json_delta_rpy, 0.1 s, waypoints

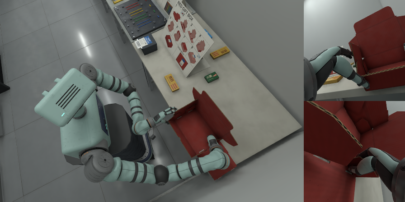R 620 -262 866, 29 0 -96, 14 99 4, 0, tips 13 34 104, 18 43 104, 4 44 104. L 452 -68 929, 82 -11 -56, -55 -44 -71, 81, tips 13 12 103, 19 -87 105, 4 -89 105. Base. Camera 350 -337 1859, 1 40 -92, 95 -29 -11

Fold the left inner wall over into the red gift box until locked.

{"right": {"position": {"x": 0.8, "y": -1.8, "z": -10.7}, "rotation": {"roll": -0.5, "pitch": -0.1, "yaw": 0.1}, "thumb": {"thumb_x": 2.6, "thumb_y": 20.3, "thumb_z": -9.0}, "index": {"index_x": -1.9, "index_y": -11.8, "index_z": -5.5}, "middle": {"middle_x": 0.1, "middle_y": -5.4, "middle_z": -2.5}}, "left": {"position": {"x": 23.9, "y": 1.2, "z": 5.2}, "rotation": {"roll": 0.4, "pitch": 5.0, "yaw": -6.2}, "thumb": {"thumb_x": 0.0, "thumb_y": -1.0, "thumb_z": 0.2}, "index": {"index_x": 0.7, "index_y": -0.1, "index_z": 0.0}, "middle": {"middle_x": -0.6, "middle_y": -0.6, "middle_z": 0.4}}, "base": {"forward": 0.3, "left": 0.2, "turn_left": 0.1}}
